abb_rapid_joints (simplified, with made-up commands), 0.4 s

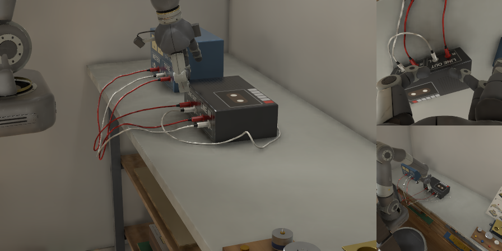R joints -12 7 -13 130 1 34 -83, 512 15 106, 25 5 -97, 38 91 15, 39, tips 0 -32 158, 30 124 157, 0 30 161, -30 125 157. Torso joints 715. Base. Camera -21 -1443 571, 32 88 -35, 94 -35 -1
MoveAbsJ [-12.2,6.7,-12.8,129.9,0.8,34.0,-83.1], v10, fine, tool0;
g_MoveTo 38.7;
Set_thumb [0.0,-32.1,157.8];
Set_index [30.3,124.3,157.2];
Set_middle [0.0,29.9,160.6];
Set_ring [-30.3,124.8,156.7];
Set_torso [715.5];
Set_base [0.0,0.0,0.0];

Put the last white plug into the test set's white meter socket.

MoveAbsJ [-21.8,13.5,-18.2,118.0,-14.5,42.6,-42.2], v150, fine, tool0;
g_MoveTo 39.1;
Set_thumb [0.0,-32.5,158.1];
Set_index [30.3,124.6,157.0];
Set_middle [0.0,30.1,160.5];
Set_ring [-30.3,124.6,156.4];
Set_base [-0.1,0.0,0.0];
